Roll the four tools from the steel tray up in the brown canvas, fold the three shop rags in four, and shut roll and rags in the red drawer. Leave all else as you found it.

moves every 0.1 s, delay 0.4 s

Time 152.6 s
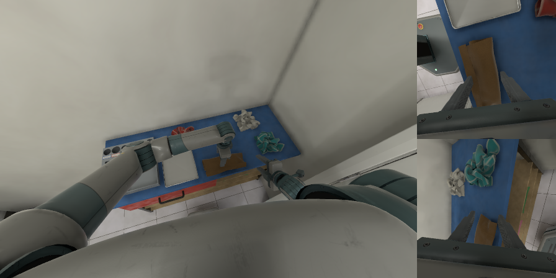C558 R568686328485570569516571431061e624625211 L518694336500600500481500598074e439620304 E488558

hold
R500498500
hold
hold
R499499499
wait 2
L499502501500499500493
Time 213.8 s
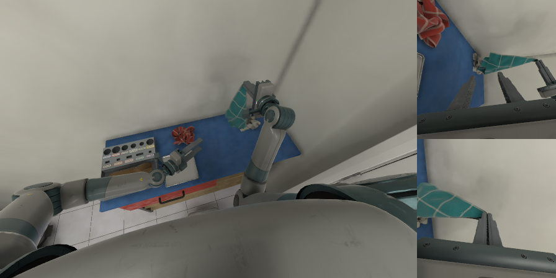C558 R542608389479525594494403525002e539652270 L491665345566517573512402513059e374620267 E488558

hold
hold
hold
hold
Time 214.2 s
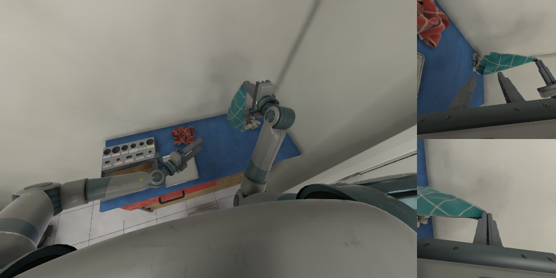C558 R542608389479525594494403525002e539652270 L491665345566517573512402513059e374620267 E488558

hold
hold
hold
hold
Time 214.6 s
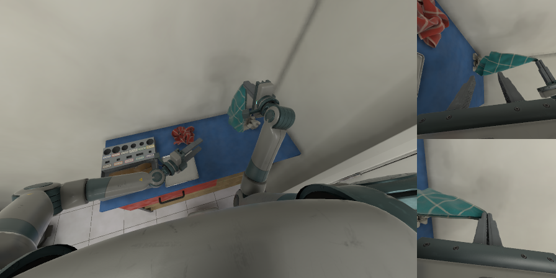C558 R542608389479525594494403525002e539652270 L491665345566517573512402513059e374620267 E488558

hold
hold
hold
hold
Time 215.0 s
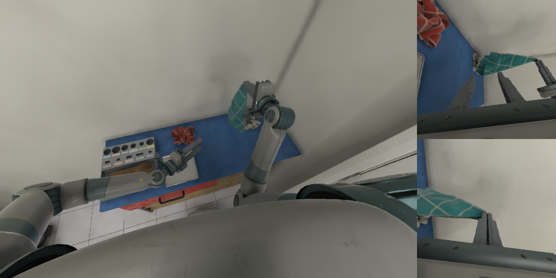C558 R542608389479525594494403525002e539652270 L491665345566517573512402513059e374620267 E488558

hold
hold
hold
hold
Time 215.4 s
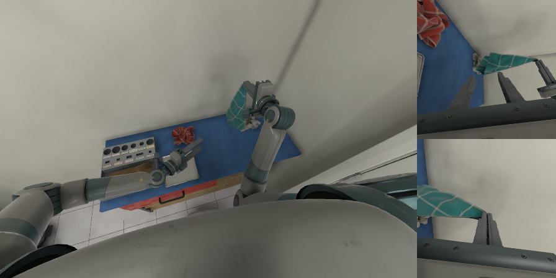C558 R542608389479525594494403525002e539652270 L491665345566517573512402513059e374620267 E488558

hold
hold
hold
hold
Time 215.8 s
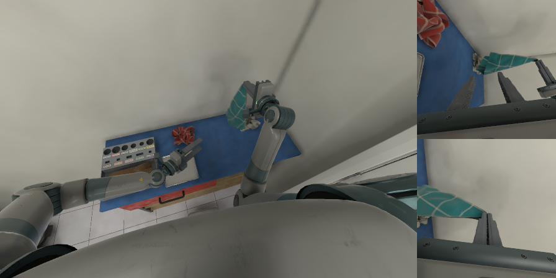C558 R542608389479525594494403525002e539652270 L491665345566517573512402513059e374620267 E488558

hold
hold
hold
hold
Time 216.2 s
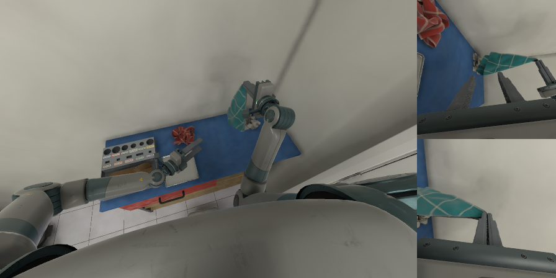C558 R542608389479525594494403525002e539652270 L491665345566517573512402513059e374620267 E488558

hold
hold
hold
hold
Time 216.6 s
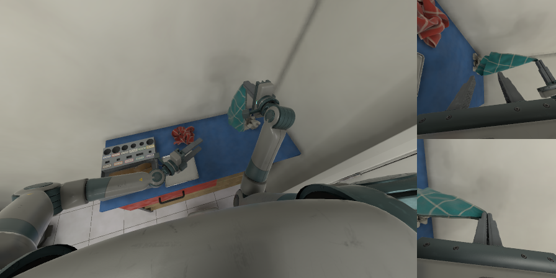C558 R542608389479525594494403525002e539652270 L491665345566517573512402513059e374620267 E488558

hold
hold
hold
hold
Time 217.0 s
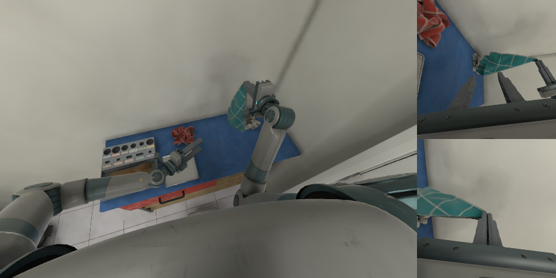C558 R542608389479525594494403525002e539652270 L491665345566517573512402513059e374620267 E488558

hold
hold
hold
hold
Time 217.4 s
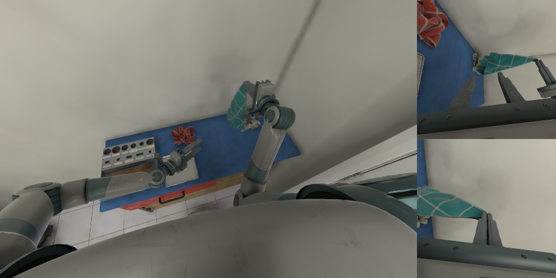C558 R542608389479525594494403525002e539652270 L491665345566517573512402513059e374620267 E488558

hold
hold
hold
hold
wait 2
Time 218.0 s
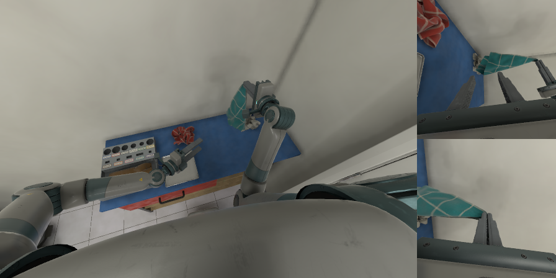C558 R542608389479525594494403525002e539652270 L491665345566517573512402513059e374620267 E488558

hold
hold
hold
hold
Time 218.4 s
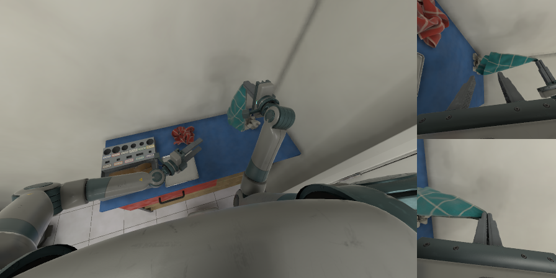C558 R542608389479525594494403525002e539652270 L491665345566517573512402513059e374620267 E488558

R501499499500500499500
R501499500500499495500
R500498500501497490500
R500498500502495486500
R500498500503494484500
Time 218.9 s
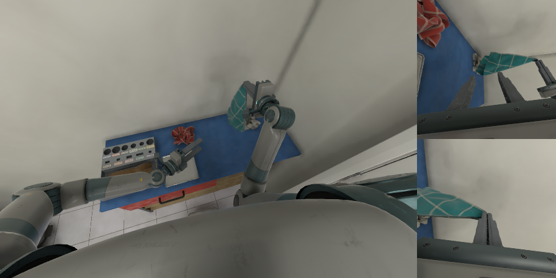C558 R542608389479525594494403525002e539652270 L491665345566517573512402513059e374620267 E488558

R501498500503494483500
R501498500503494483500
R500498500503494483500
R500498500503494483500
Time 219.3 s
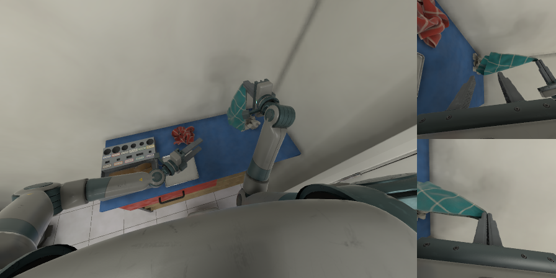C558 R542607389479527594486404524002e543653271 L491665345566517573512402513059e374620267 E488558

R500498500502494483500
R501498500502494483500
R501498500502494482500
R501498500503494482500
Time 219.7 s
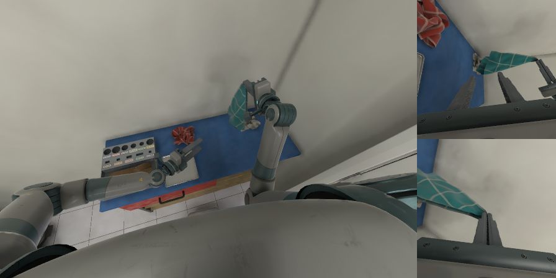C558 R542607390478528594467408520002e551653272 L491665345566517573512402513059e374620267 E488558

R500498500503494483500
R500498500503494483500
R500498500503494483500
R500498500502494483500
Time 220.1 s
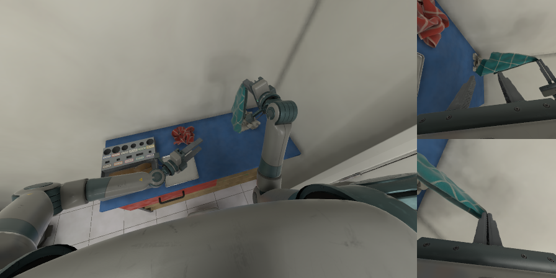C558 R542607390478530593447416514002e559653274 L491665345566517573512402513059e374620267 E488558

R501498500502494483500
R500498500502494483500
R500498500503494482500
R500498500503494482500
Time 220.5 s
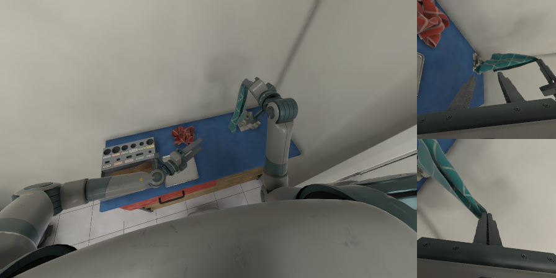C558 R542606390477531592432427508002e567652276 L491665345566517573512402513059e374620267 E488558

R500498500503494482500
R500498500502494483500
R501498500502494483500
R501498500502494483500
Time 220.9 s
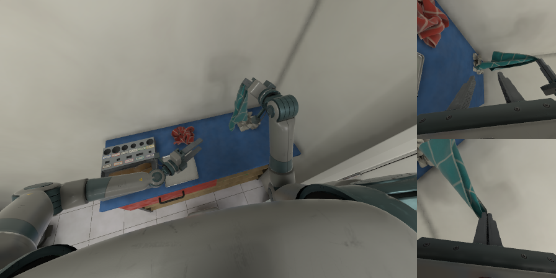C558 R542606391478533592419441502002e574650279 L491665345566517573512402513059e374620267 E488558

R501498499503494483500
R500498499503494483500
R500498499503494483500
R500497500503494483500
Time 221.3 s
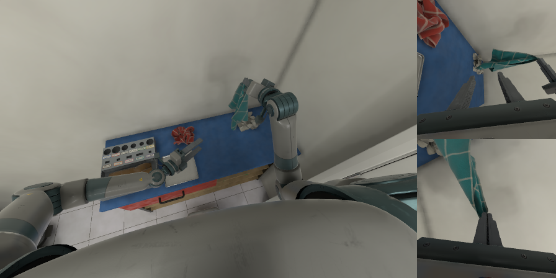C558 R542606391479535591410457495002e582648282 L491665345566517573512402513059e374620267 E488558

R500497500502494483500
R501498500502494483500
hold
R500499499501497493500
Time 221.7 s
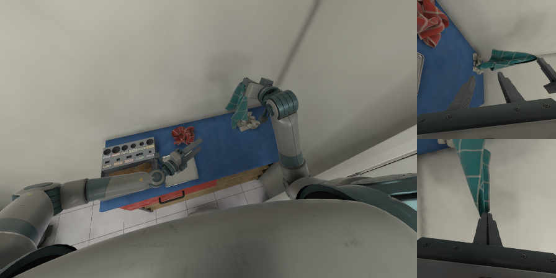C558 R542605391479536591404474488002e588645285 L491665345566517573512402513059e374620267 E488558

R500499499
hold
hold
hold
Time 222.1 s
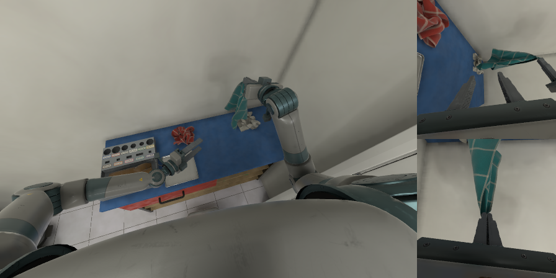C558 R542605392480538590402490483002e594642288 L491665344566517573512402513059e374620267 E488558

hold
R500498499
R499498498
hold
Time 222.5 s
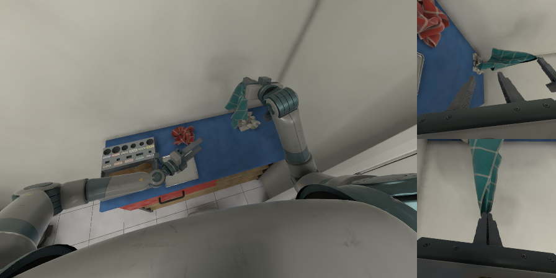C558 R542605392480538590402492482002e596641288 L491665345566517573512402513059e374620267 E488558

hold
hold
R500499499
hold
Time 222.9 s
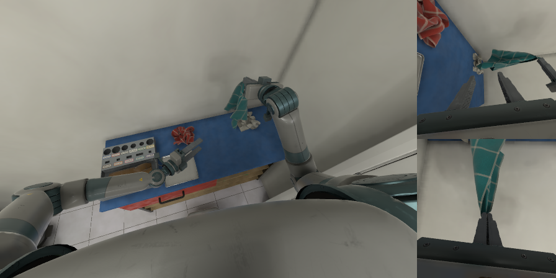C558 R542605392480538590402492482002e596641289 L491665345566517573512402513059e374620267 E488558

hold
hold
hold
hold
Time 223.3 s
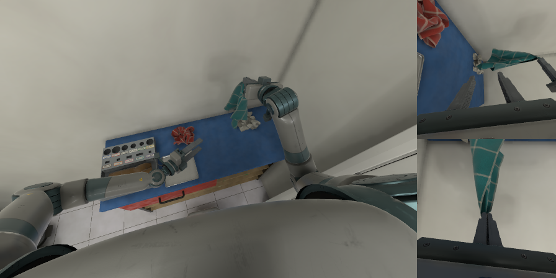C558 R542605392480538590402492482002e595641289 L491665345566517573512402513059e374620267 E488558

hold
Le501504495
Le503513482
Le506522469
Le509527460
Le512528458
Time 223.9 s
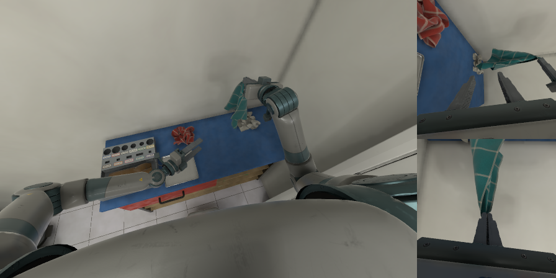C558 R542605392480538590402492482002e595641289 L491665345566517573512402513059e374620267 E488558

Le514527460
Le515525464
Le515522468
Le515519472
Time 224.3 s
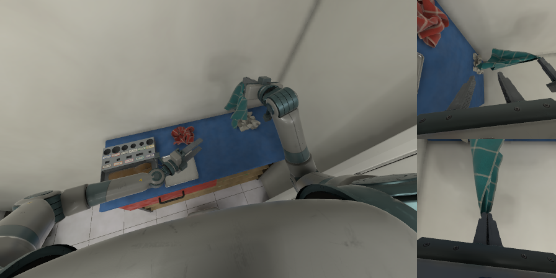C558 R542605392480538590402492482002e595641289 L491665345566518573512402513059e375625259 E488558

Le514516476
Le513514480
Le512512483
Le512510485
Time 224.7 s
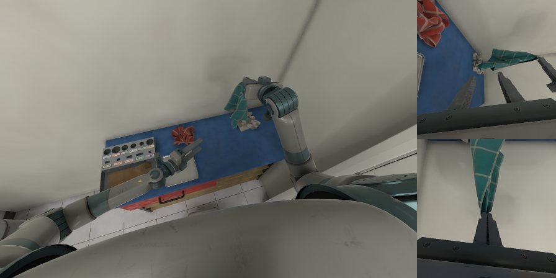C558 R542605392480538590402492482002e595641289 L491665345566518573512402513059e379632248 E488558

Le511509487
L500499499e510508488
Le509508490
Le509507491
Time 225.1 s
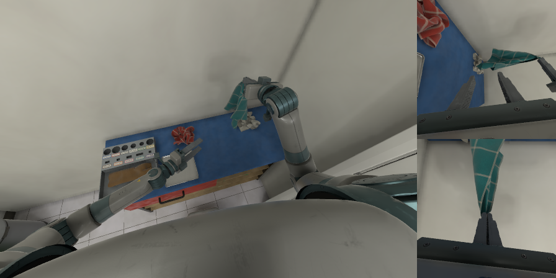C558 R542605392480538590402492482002e595641289 L491665345566518573512402513059e383637241 E488558

Le509506491
Le509506491
Le509506492
L500499499e508506492
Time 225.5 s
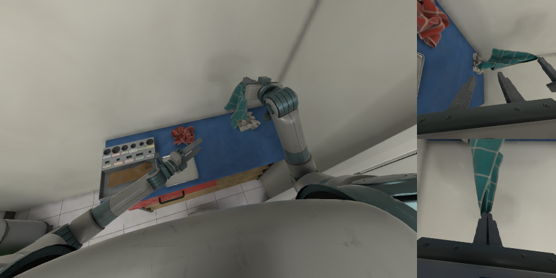C558 R542605392480538590402492482002e595641289 L491665345566518573512402513059e386640237 E488558

Le506504495
hold
hold
hold
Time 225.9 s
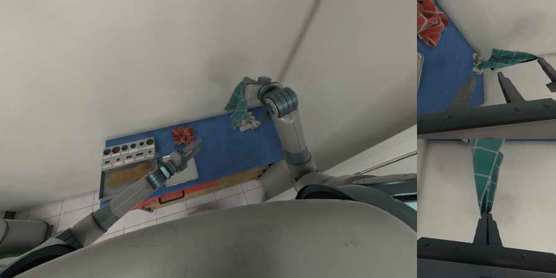C558 R542605392480538590402492482002e595641289 L491665345566518573512402513059e388642234 E488558

hold
hold
L504499505494501497500
L509498510488501495500
